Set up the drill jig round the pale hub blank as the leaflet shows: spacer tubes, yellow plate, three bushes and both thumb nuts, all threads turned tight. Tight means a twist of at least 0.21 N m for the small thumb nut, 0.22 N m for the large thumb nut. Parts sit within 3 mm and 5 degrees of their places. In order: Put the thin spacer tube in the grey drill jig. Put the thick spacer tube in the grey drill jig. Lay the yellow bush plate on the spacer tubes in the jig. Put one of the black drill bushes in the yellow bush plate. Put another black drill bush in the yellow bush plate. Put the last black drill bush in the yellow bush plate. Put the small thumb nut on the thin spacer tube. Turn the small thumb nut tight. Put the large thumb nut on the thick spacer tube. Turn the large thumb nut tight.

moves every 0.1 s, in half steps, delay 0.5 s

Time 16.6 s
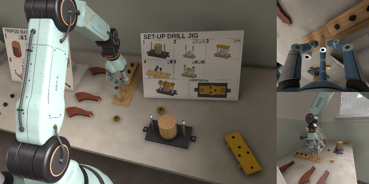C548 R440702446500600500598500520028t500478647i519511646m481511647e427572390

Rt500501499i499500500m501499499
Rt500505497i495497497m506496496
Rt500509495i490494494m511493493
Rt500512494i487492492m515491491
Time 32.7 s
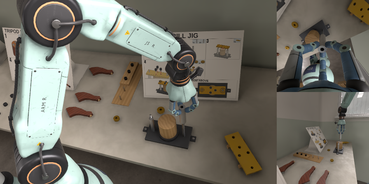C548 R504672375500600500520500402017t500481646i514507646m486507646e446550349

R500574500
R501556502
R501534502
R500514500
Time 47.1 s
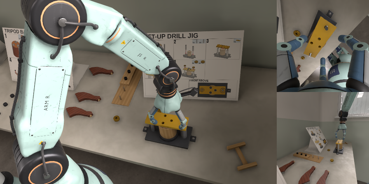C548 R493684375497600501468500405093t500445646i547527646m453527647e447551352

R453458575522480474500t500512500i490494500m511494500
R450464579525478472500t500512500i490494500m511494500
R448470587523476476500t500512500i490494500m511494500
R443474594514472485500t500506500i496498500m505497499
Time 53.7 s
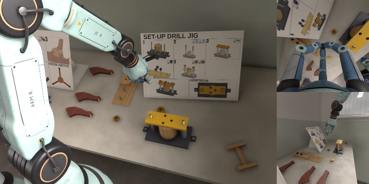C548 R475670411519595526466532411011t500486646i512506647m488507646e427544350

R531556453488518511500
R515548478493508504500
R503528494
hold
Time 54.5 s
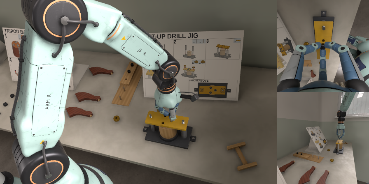C548 R494685379500600500425500434011t500486646i512506647m488507646e447552354

R500508500
R500506500i490494494m510494494
R500508500
R500510500
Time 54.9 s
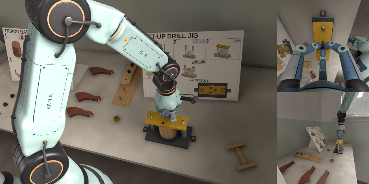C548 R494686379500600499425500434011t500486646i512506647m488507646e448553355

R500510500
R500510500
R500512500
R500512500
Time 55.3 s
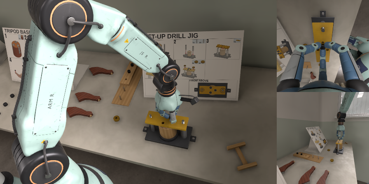C548 R494688379500600499425500434011t500486646i512506647m488506646e448554355

R500508500
hold
hold
R500500500500498500500t500506498i492496496m508495496
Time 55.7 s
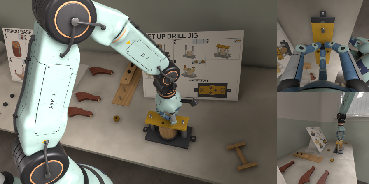C548 R494690379500600499425500434011t500486646i512506646m488506646e450555356

R500500500500496500500t500502499i497498499m503498499
R500500500500498500500t500499500i501501500m499501500
R500498500500502500500t500497500i503502500m497502500
R500492500t500495500i504502500m496503500
R500486500500502500500t500494500i506504500m495503500
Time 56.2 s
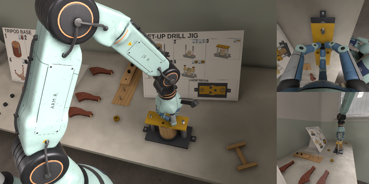C548 R494692379500600499425500434011t500486646i512506646m488506646e451556357

R500476500t500496500i504503500
R500464500
R495450507502496499500
R486438520503492496500
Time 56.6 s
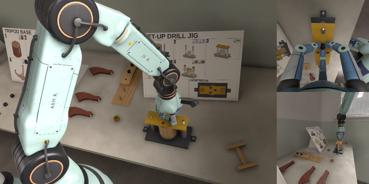C548 R494691379500600499426500433015t500484646i513507647m486507647e451555357

R470440544508482489500
R454446569513474483500
R447460581519468480500
R444472584522464478500
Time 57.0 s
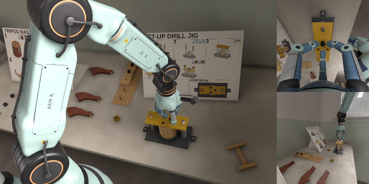C548 R494686379501600499425500434026t500479646i518510647m482510647e447553355

R442482585520464479500
R442488588519460480500
R440496593513456486500
R438500594506456490500
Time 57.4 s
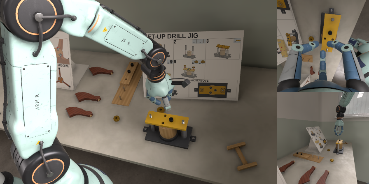C548 R488673388508599506434510425026t500479646i518511647m482510647e435546350

R439506596502454492500
R439514596501452493500
R441524595498452492500
R443530594497452490500
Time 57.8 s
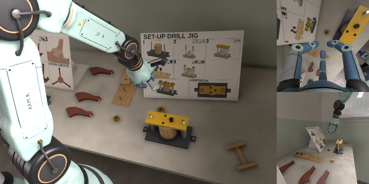C548 R476669408520595524461530413026t500479646i518511647m482510647e426543348

R446538592493454492500
R451546592488456495500
R462554591480458497500
R471560587473460501500
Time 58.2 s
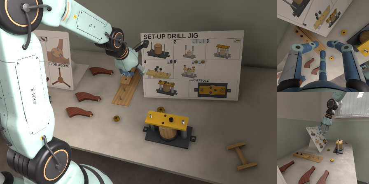C548 R463670428517593532495533406026t500479646i518511647m482510647e425546356

R481566584470462503500
R490570579468466504500
R494576567472470504500
R500578553481474504500
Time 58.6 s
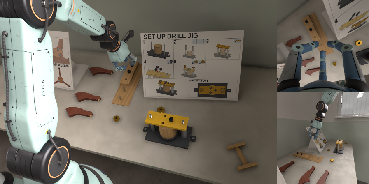C548 R451678449511594531530527408026t500479646i518511647m482510647e426555372

R501566534489484501500
R500550516496494500500
R500526504
hold
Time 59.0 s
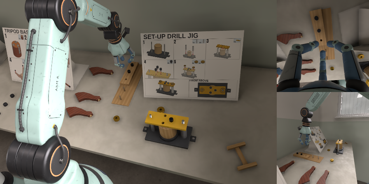C548 R446692466503599510555507417026t500479646i518511647m482510647e428575393

hold
hold
R499520503
R499538503
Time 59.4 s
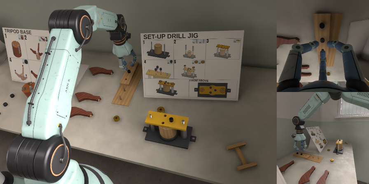C548 R446706474501600499565499424026t500479646i518511647m482510647e429594404

R499536503
R500524500
R500514500
hold
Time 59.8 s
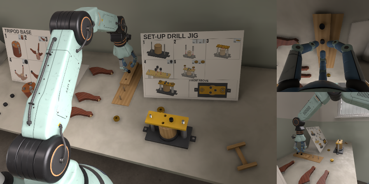C548 R446707474501600500565500424026t500479646i518511647m482510647e429595404

hold
hold
Rt500505500i496497500m505498500
hold
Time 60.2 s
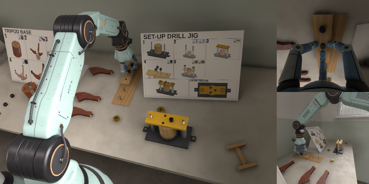C548 R446714474501600500565500424026t500479646i518511647m482510647e430599406

Rt500505500i495497500m505498500
Rt500505500i495497500m505497500
Rt500505500i495498500m505497500
Rt500505500i495497500m501499500
Rt500502499i496498498m504497498
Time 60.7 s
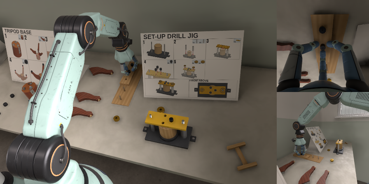C548 R446715474501600500565500424022t500481647i517510647m483510647e430600406

Rt500505497i492495495m508495495
Rt500508495i489493492m512492492
Rt500507496i491495494m510494494
R500498500
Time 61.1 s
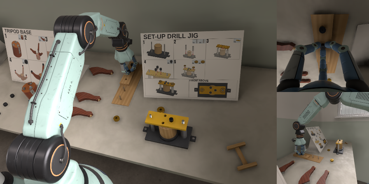C548 R446715474501600500565500424013t500486647i513507648m487508648e430600406

R500494500
R500488500i491495495
R500482500
R499468498
